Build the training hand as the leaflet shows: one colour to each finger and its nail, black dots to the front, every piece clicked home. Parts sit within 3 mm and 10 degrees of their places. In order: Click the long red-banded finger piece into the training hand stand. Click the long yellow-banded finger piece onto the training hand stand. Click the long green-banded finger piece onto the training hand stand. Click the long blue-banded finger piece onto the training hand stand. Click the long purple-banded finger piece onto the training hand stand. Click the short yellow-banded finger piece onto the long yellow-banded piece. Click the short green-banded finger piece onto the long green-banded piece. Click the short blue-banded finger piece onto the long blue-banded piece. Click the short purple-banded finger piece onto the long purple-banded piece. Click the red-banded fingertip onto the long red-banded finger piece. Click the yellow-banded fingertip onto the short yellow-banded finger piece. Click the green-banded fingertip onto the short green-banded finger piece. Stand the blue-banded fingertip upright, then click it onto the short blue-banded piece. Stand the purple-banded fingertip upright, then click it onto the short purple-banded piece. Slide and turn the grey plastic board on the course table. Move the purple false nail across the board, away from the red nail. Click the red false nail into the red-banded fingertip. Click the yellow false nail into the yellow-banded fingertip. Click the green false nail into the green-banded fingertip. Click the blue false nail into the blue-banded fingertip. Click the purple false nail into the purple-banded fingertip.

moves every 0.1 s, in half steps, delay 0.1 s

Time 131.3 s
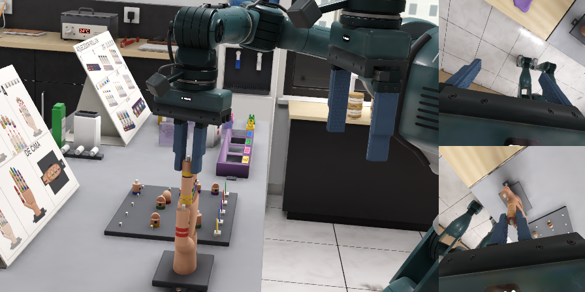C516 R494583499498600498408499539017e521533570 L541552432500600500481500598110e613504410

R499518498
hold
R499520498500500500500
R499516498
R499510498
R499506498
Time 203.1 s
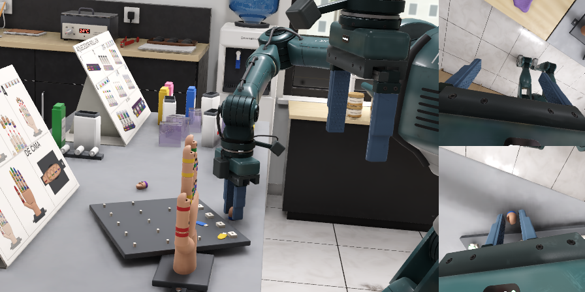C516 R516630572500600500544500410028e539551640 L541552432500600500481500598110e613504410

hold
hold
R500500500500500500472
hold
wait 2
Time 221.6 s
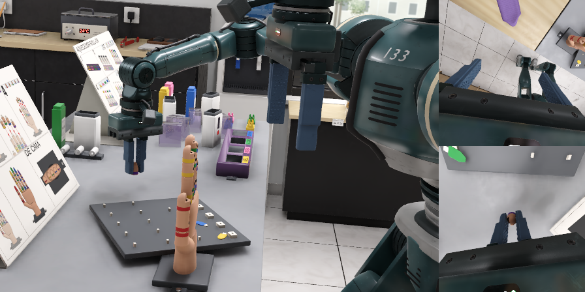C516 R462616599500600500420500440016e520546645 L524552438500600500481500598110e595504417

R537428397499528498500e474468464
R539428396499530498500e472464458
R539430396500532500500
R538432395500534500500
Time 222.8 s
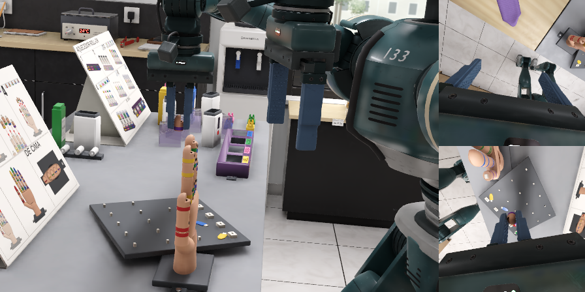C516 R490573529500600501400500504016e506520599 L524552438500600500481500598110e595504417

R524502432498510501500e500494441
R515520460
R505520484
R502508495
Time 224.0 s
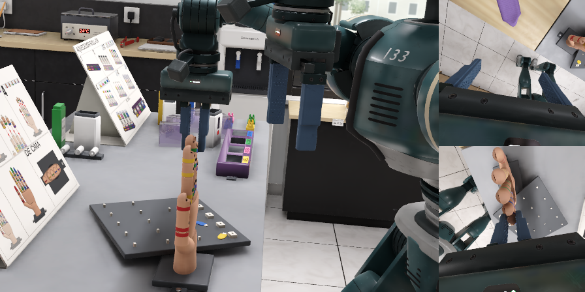C516 R495580516500600500401500510016e504523591 L524552438500600500481500598110e595504417

R500514500
R500518500
R500522500
R500522500
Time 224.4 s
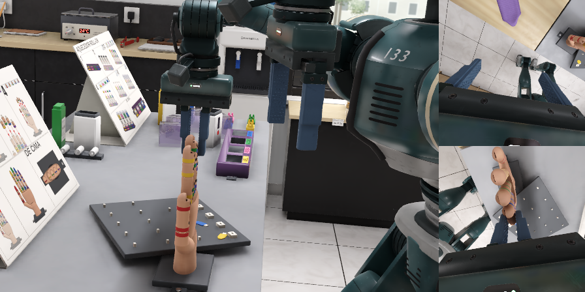C516 R495581516499600500401499510016e504524591 L524552438500600500481500598110e595504417

R500520500
hold
R501512502
R501506502
R500502500
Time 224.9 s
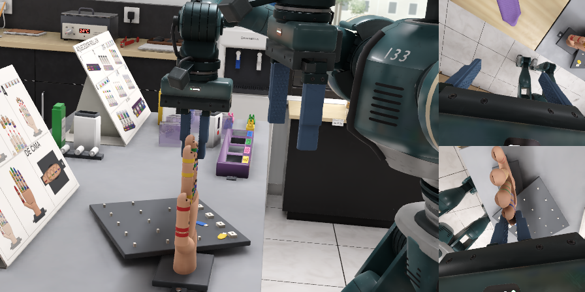C516 R495582516499600500401499510016e504524591 L524552438500600500481500598110e595504417

R500498500
hold
hold
R500498500500500500540
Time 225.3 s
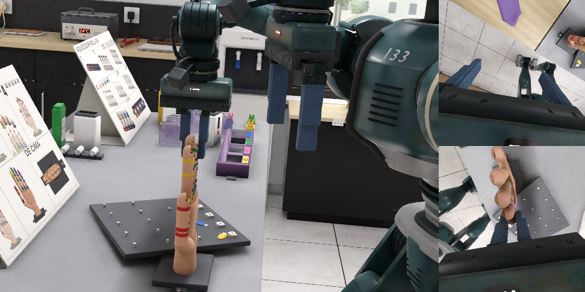C516 R495582516500600500401500510016e504525591 L524552438500600500481500598110e595505417

R500498500500500500540
R500498500500500500540
R500500500500500500540
R500500500500500500538
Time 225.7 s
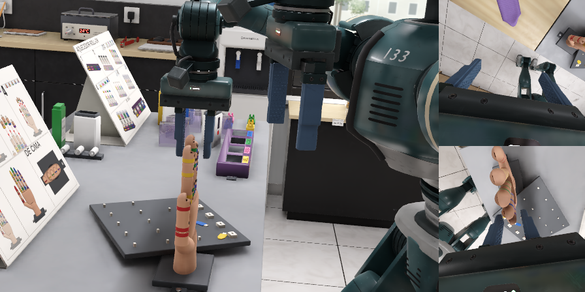C516 R495582516500600500401500510038e504524591 L524552438500600500481500598110e595504417

hold
hold
hold
hold
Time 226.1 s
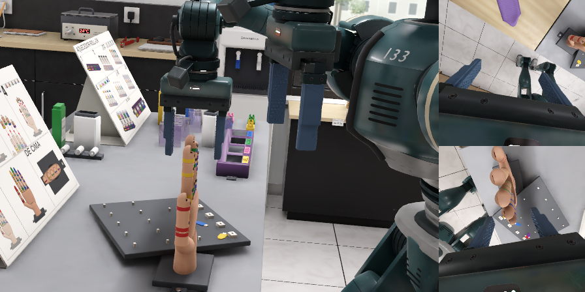C516 R495582516500600500401500510074e504524591 L524552438500600500481500598110e595504417

hold
R499492503
R498474508e507482508
R491486525500494500500
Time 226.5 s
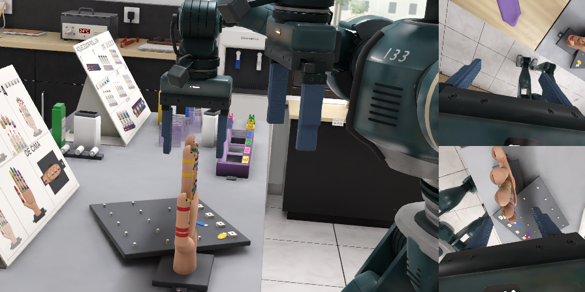C516 R495581517500600500401500510076e504524591 L523552438500600500481500598110e595504417

R485528547500484500500
R479570562500472500500
R477588563500460500500
R481594561500456500500e495548553
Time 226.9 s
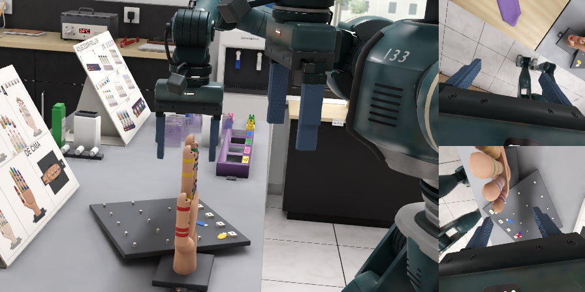C516 R491588527500600500400500495076e504527599 L523552438500600500481500598110e595505417

R483598557500456500500e498546547
R484592550500464500500e500544537
R487586539500474500500
R493572524500484500500
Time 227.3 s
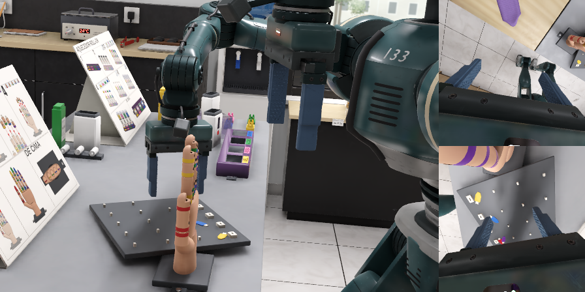C516 R487608538500600500406500467076e503537609 L523552438500600500481500598110e595504417

R497556511
R499534503
R500514500
hold
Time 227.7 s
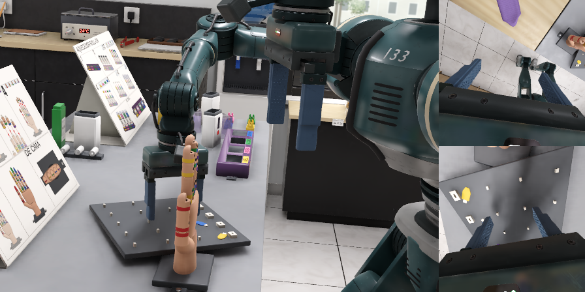C516 R487619540500600500407500462076e502544611 L523552438500600500481500598110e595504417

hold
R502514499
R504530500
R504536503
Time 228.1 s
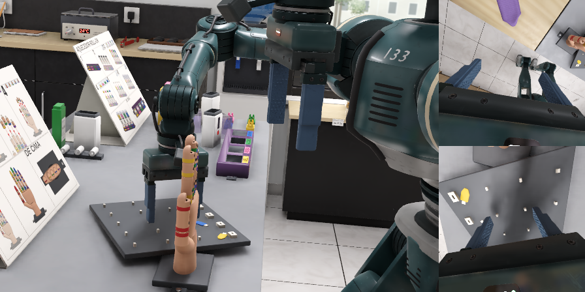C516 R487621540500600500407500462076e502544611 L524552438500600500481500598110e595504417

R501530502
R500516500
hold
hold
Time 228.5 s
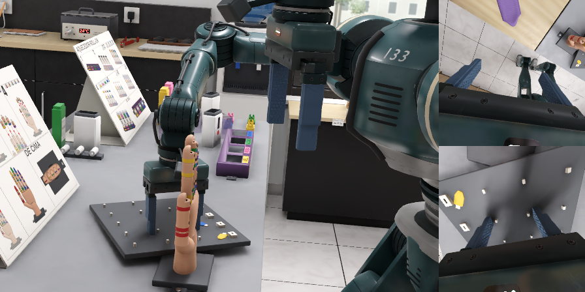C516 R487626540500600500407500462076e502548611 L524552438500600500481500598110e595504417

R500502500500500500492
hold
R503502501502500499492
R503502501
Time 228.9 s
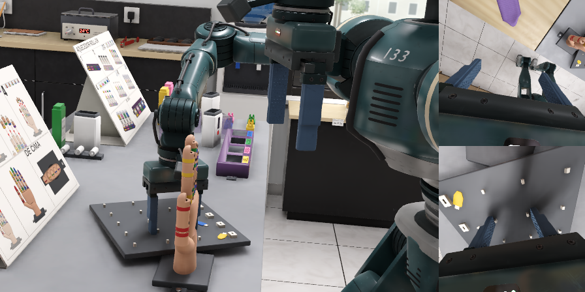C516 R487626540499600500407499462065e502548611 L524552438500600500481500598110e595504417

R500502500500500500492
R500502500499500498500
hold
hold
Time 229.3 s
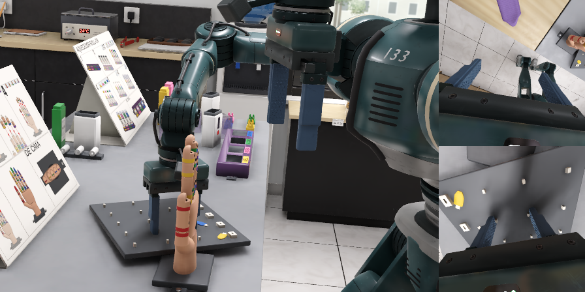C516 R487626540500600500407500462064e502548611 L524552438500600500481500598110e595504417

R499500503
R499498507
R498496513502504499500e502492508
R497496520502508499500e503488510
R497496524502514499500
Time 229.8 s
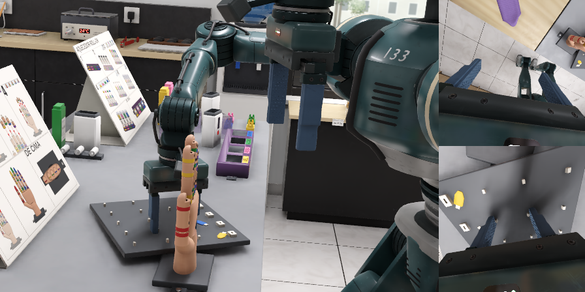C516 R487626542500600500407500463064e502547612 L523552438500600500481500598110e595504417

R499496528502520499500
R498496529500524500500
R498496530502526499500
R498496529502526499500
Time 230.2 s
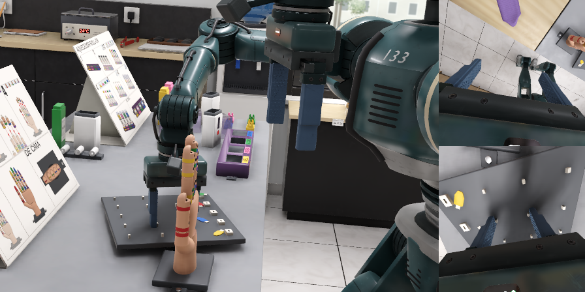C516 R486626548500600500403500477064e504546616 L523552438500600500481500598110e595505417

R498496529502526499500
R498496529502526499500
R498496530500526500500
R498500530502524499500
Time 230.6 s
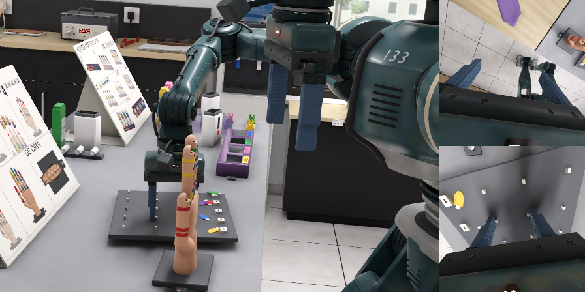C516 R485626554500600500400500495064e506546622 L523552438500600500481500598110e595505417

R498504526502520499500
R500506521500514500500
R500506516500508500500
R500506512500504500500
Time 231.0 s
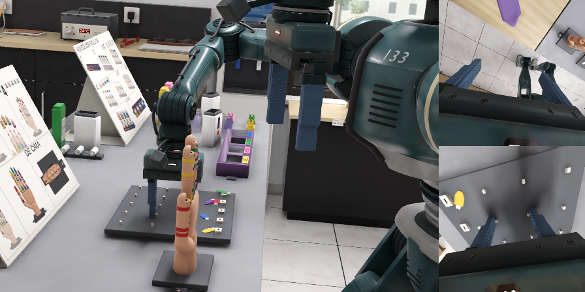C516 R485627559500600500400500508064e507547626 L523552438500600500481500598110e595505417

R499506507
R500504504
hold
hold
R501502502500500500510
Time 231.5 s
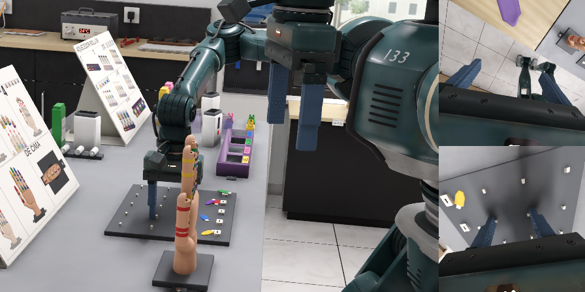C516 R485628560500600500400500509064e508548627 L524552438500600500481500598110e595505417

R501502502500500500508
hold
hold
R500488500500502500500
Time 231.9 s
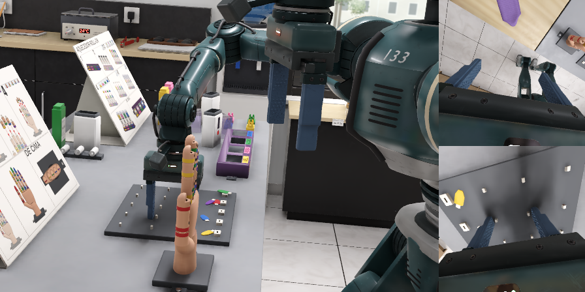C516 R485628560500600500400500509072e508548627 L524552438500600500481500598110e595505417

R502468504500504500500
R505464504500506500500e505476509
hold
R500496500
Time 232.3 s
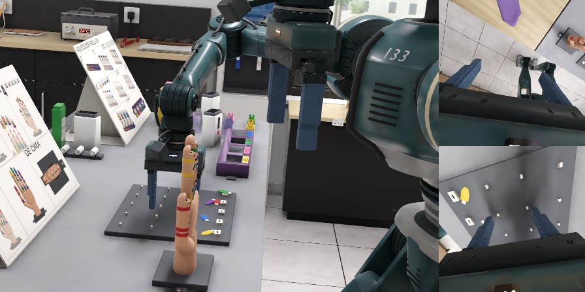C516 R486623561500600500401500512072e509545629 L524552438500600500481500598110e595504417

hold
hold
R519494526500520500492
R539488554500544500500
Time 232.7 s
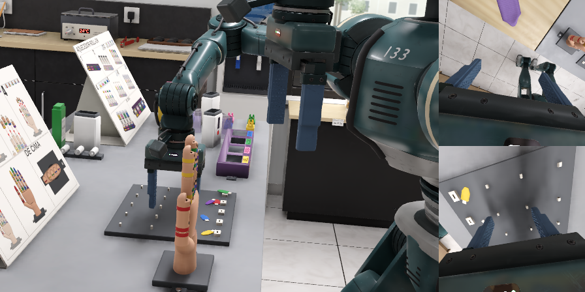C516 R486623561500600500401500513071e509544629 L524552438500600501481500598110e595504416

R547490570500560500492
R547494570500564500500
R546496568502562499492
R544498563502554499500
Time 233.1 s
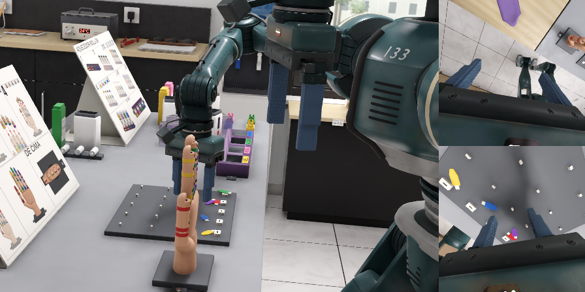C516 R495621576500600500416500554054e518544643 L523552438500600501481499598110e595504416

R532510546500538500492
R520520528500522500500
R508516511501510497492
hold
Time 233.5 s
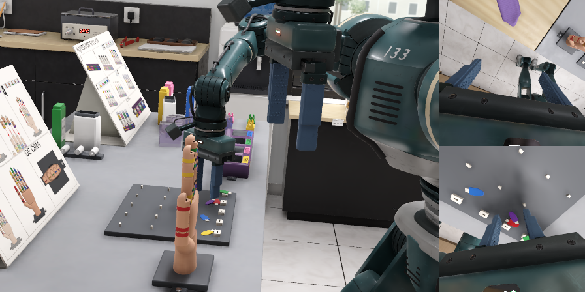C516 R501623585500600500432500573035e527546652 L524552438500600501481500598110e595504416

R500500500500500500492
hold
R500500500500498500493
hold
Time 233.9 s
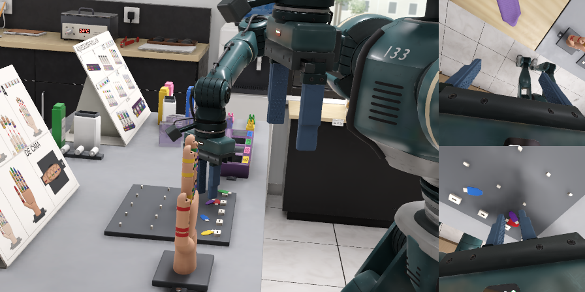C516 R501623585500600500432500573022e527546652 L524552438500600500481500598110e595504416

R500500500500500500500
R500502500
R500512500
R499522503500498500500e494500494 Le501500502
R499524503
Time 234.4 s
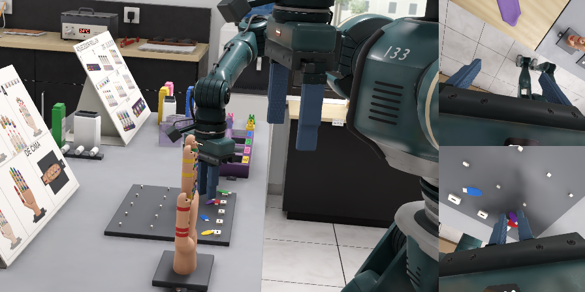C516 R501624585500600500432500573020e527546652 L524552438500600500481500598110e595504416

R500518500
R502512499
hold
hold
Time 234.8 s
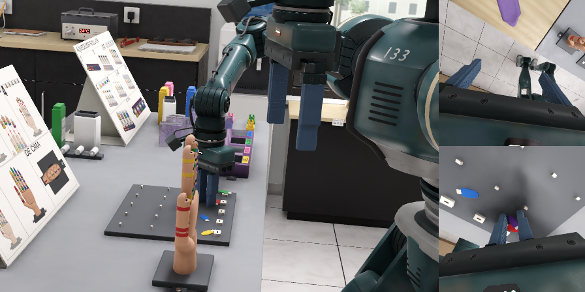C516 R501628585500600500431500572020e526547651 L524552438500600500481500598110e595504417

R498502501500500500497
hold
R500502500500500500497
hold
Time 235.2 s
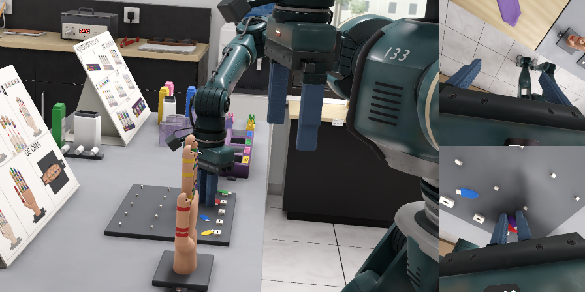C516 R501628585500600500431500572017e526547651 L524552438500600500481500598110e595504417

R502502499500500500497
hold
R500502500500500500497
hold
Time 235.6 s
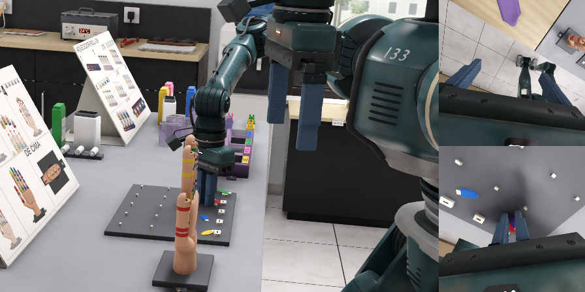C516 R501628585500600500431500572012e526547651 L524552438500600500481500598110e595504417

R496492500500494500497
R489474501498482501500
R480464502495462503500
R473472501491440505500
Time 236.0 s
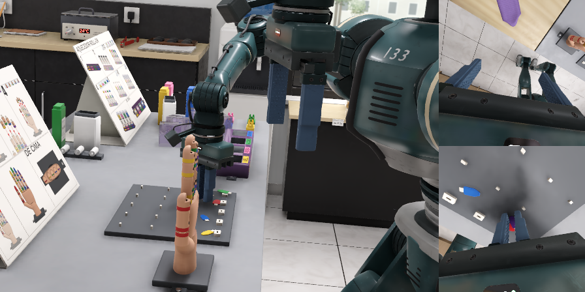C516 R500625585499600499425500566012e527546652 L523552438500600500481500598110e595504417

R471484502489426506500
R473490501489420504500
R475490500488420502500
R478492501487420501500e503496501
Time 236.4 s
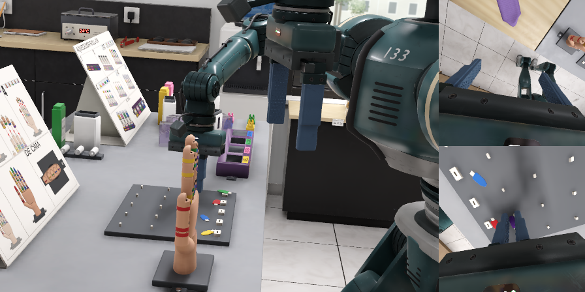C516 R494621586499600491401500517012e529545654 L524552438500600500481500598110e595504417

R480494502488420500500e495494496
R480496502488420500500e492498493
R480496502488420495500e483502486
R481498503490420494500e479500482
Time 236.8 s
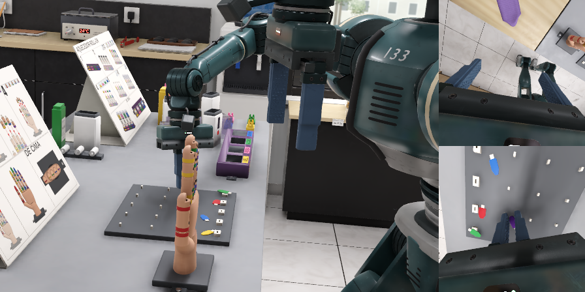C516 R490620586507598484408500460012e529545653 L524552438500600500481500598110e595504417

R481498503490420494500
R481498506491420491500
R479500507492420490500
R475502509494420489500
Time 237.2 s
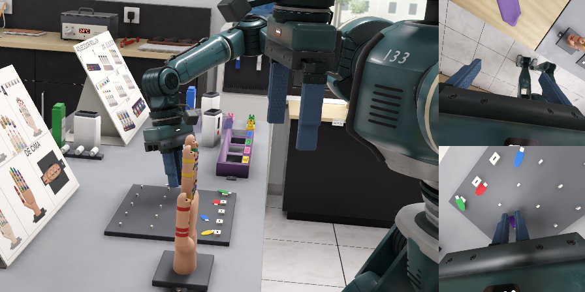C516 R485620587522596486446500416012e523546649 L524552438500600500481500598110e595505417

R475510509497430490500
R477520508498448492500e466506459
R482522505498468496500
R490512503499484498500
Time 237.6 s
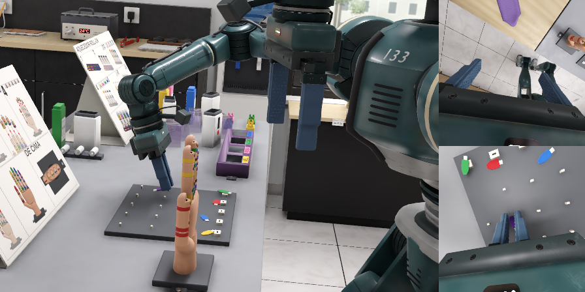C516 R480623588533594497491500400012e515548638 L523552438500600500481500598110e595504417

R498504501500496500500
hold
hold
R503502501502508499500
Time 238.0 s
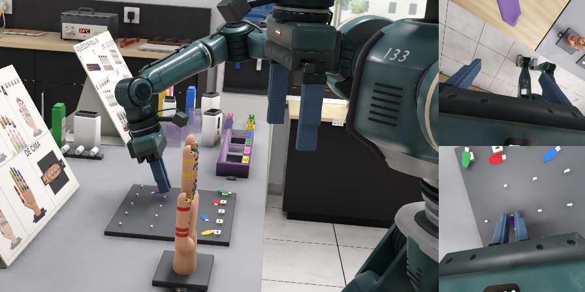C516 R480623589533594498493500400012e514548638 L524552438500600500481500598110e595504417

R503506501504514498500
R503510501504516495500
R502510499504516495500
R502508499
